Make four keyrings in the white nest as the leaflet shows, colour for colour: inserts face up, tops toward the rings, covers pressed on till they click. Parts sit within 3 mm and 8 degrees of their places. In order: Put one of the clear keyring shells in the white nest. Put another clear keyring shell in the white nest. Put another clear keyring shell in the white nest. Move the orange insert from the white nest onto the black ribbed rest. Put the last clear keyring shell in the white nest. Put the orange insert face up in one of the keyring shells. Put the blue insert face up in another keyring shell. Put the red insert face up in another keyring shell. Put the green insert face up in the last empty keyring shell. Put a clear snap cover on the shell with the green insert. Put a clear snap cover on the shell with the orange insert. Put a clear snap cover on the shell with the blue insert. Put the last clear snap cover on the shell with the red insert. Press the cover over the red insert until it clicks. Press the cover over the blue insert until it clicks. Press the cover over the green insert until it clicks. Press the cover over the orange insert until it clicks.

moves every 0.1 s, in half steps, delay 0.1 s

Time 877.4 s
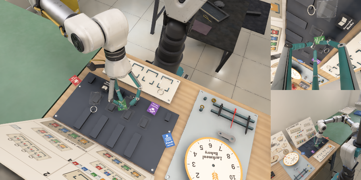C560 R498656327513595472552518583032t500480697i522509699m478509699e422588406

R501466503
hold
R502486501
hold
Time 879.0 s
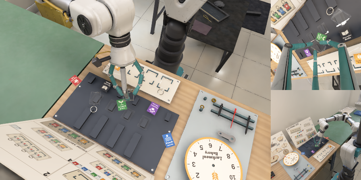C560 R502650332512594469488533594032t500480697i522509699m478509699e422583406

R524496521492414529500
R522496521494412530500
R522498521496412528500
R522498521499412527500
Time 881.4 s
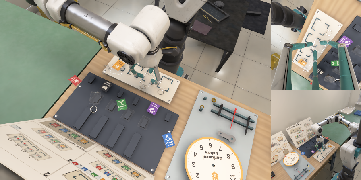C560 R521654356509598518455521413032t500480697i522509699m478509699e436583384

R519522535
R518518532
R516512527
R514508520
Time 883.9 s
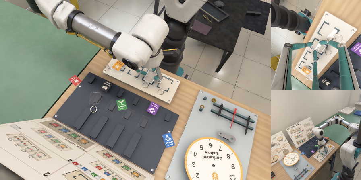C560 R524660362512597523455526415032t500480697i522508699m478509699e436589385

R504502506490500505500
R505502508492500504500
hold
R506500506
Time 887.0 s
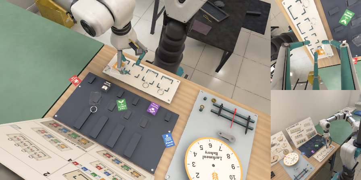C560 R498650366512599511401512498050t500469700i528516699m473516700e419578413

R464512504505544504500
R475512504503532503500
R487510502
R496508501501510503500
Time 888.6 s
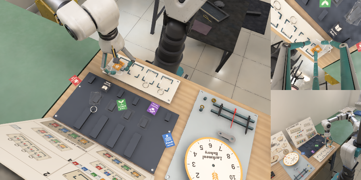C560 R491658367512599510404509526047t500470699i526515699m474514699e417581419

Rm500501500
R502506501
hold
hold
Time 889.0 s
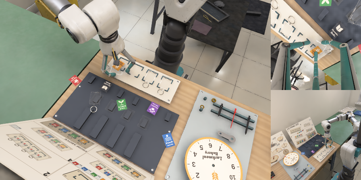C560 R491660367512599510404509526048t500470699i526515699m474515699e417582418

hold
Rt500502500i498499500m502499500
Rt500504500i496498500m504497500
Rt500504500
Rt500504500i496498500m504498500
Rt500500501i499500500m501500500
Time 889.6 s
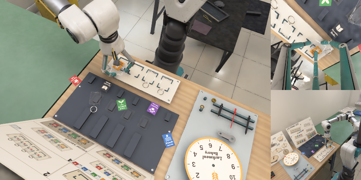C560 R491660367512599510404509526040t500474699i523513699m476513700e417582418

Rt500503499i494497498m506497498
Rt500505498i492495497m509495497
Rt500507498i491495498m510495498
hold
hold
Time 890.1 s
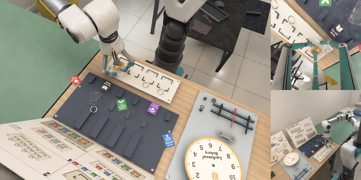C560 R491660367512599510404509526033t500480698i522510698m478510699e417582418

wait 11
R504496501
R504490501
R502482501
R503474499i491498498
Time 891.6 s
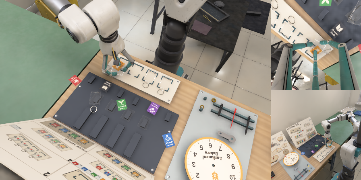C560 R491659367512599510404509526032t500481698i522510699m478509699e417581418

R501468498
R501464498
R501464498
R502468501
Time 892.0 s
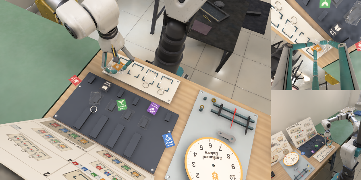C560 R491654366512599510404509526032t500481698i522510699m478509699e417579419

R502478501
hold
R502494501
hold
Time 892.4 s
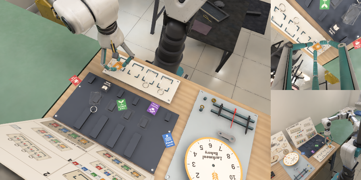C560 R491651366512599510404509526032t500481698i522510699m478509699e417578419

hold
R504494499500494500500
R508492496498486499500
R511492493499472497500e504494489
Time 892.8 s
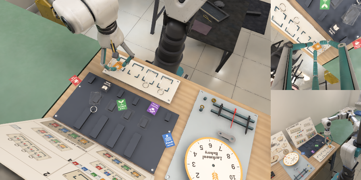C560 R491651366512599510403510524032t500481698i522510699m478509699e417578418

R515492488497460497500
R518492485498446495500
R521494482496436494500
R526494482496424492500
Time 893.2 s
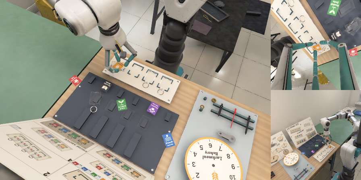C560 R493650364512599512401512497032t500481698i522510699m478509699e419577414

R528496480495418492500
R530496481495414490500
R531498484495414490500e515508463
R531500486496416488500e517506464
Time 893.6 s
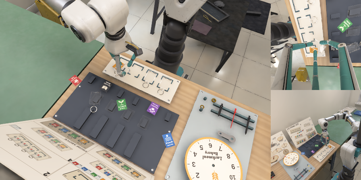C560 R498649361511598515414517451032t500481698i522510699m478509699e422579406

R530500487498422489500
R528502493497432490500
R525504496496442492500
R522506504498456493500
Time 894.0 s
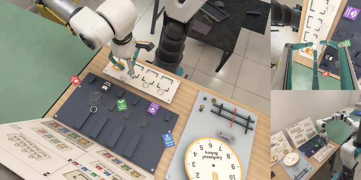C560 R502650359510598518446520419032t500481698i522510699m478509699e425580400

R521508512499468496500
R520514522
R521522529
R521526535498498499500
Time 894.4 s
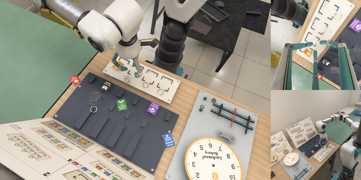C560 R505652362509598519455521413032t500481698i522510699m478509699e426582399

R521526535
R519522535
R518518532
R516512527
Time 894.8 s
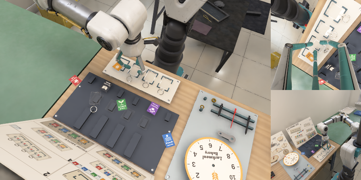C560 R508656368509598518455520413032t500481698i522510699m478509699e425585400

R513508522
R510504514
hold
hold
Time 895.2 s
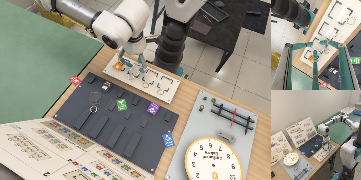C560 R509658370509598518455520413032t500481698i522510699m478509699e425586400

hold
R504498501
R504498501502500501500
R503502503503500499500
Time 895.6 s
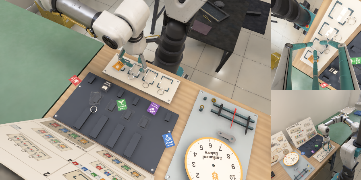C560 R509658371510598518455520413032t500481698i522510699m478509699e425586400

R503504503505500498500
R501506503508500496500
R501506503510500495500
R504506501510500495500
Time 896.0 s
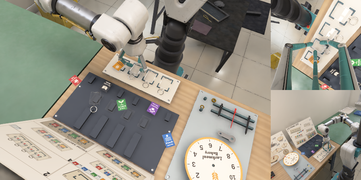C560 R510659371511597522455525414032t500481698i522510699m478509699e425587400

R504504499510500495500
R504504501
hold
R501500498
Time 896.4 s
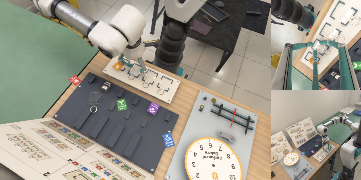C560 R510660372514596526456530415032t500481698i522510699m478509699e425589400

R501500496
R498498493497500501500e496492505
R496498492495500502500
R498498493492500504500
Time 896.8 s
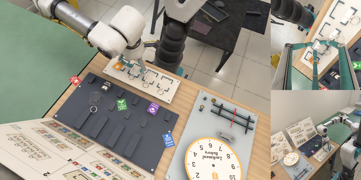C560 R509660371513596525456529415031t500481698i522509699m478508699e425588400

R501500496492500505500
R504502501490500505500
R506502506490500505500
R505502508492500504500
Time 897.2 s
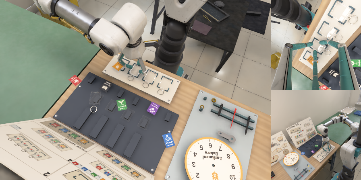C560 R509660370511597520455523414031t500481698i522509699m478509699e425587400

R505500508
hold
hold
hold
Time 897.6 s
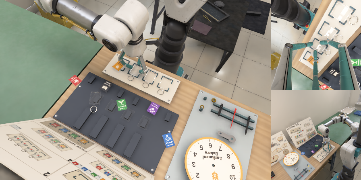C560 R509660371510598518455521413032t500481698i522510699m479510699e425587400

Rt500494502i503502500m497502500
hold
Rt500494502
R504500501t500496500i504501500m496501500
Rt500497500i504502500m496502500
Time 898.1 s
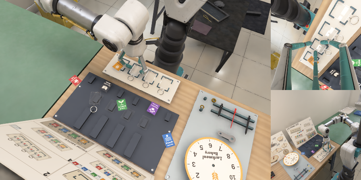C560 R509660371510598519455521413040t500475700i525512699m476512699e425587400

Rt500497500i503502500
Rt500496500i500502500m499502500
Rm500502500
Ri499501501
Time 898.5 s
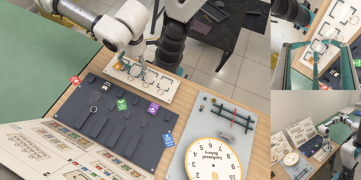C560 R510661371510598519455521413049t500470700i528514699m473514699e425587400

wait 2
R502490501i500501500
R499480502
R492462504499504502500
R480450508500506506500
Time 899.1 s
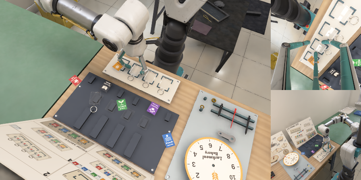C560 R509659371510598519455521413050t500469699i527516700m473515699e425586401

R457448514498514510500
R437458522496518516500
R427478525496522516500
R434496525496520516500e472482566
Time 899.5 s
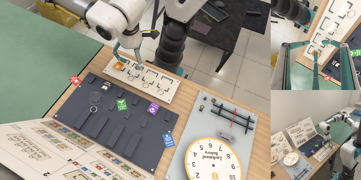C560 R501651373505598517447517417050t500469699i527516700m473515699e421580408

R452512517498514512500
R469518510499510508500
R485516505
R495510502
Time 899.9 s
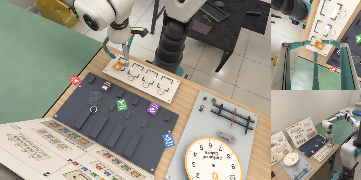C560 R493653376501599515440512421050t500469699i527516700m473515699e419580414

R500504500499500502500
hold
hold
R504498501
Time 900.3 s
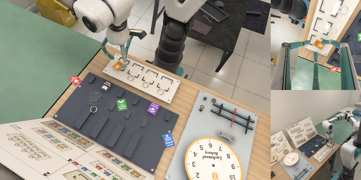C560 R492654376500599515439512422050t500469699i527516700m473515699e419580414

hold
hold
R499506502497500497500t500505500i495497500m504498500
R495516502494498494500
R495526502494498494500m504498500
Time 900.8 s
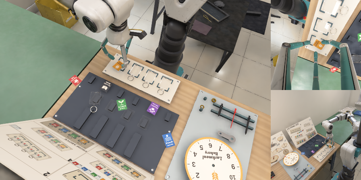C560 R492655376502599514439512421042t500473699i524514700m476514699e418581416

R497528501t500504499i495497499m504498499
R502526501t500508498i490494497m510495498
R504520499t500500501i501500500m500500501
R504514501t500497501i504502501
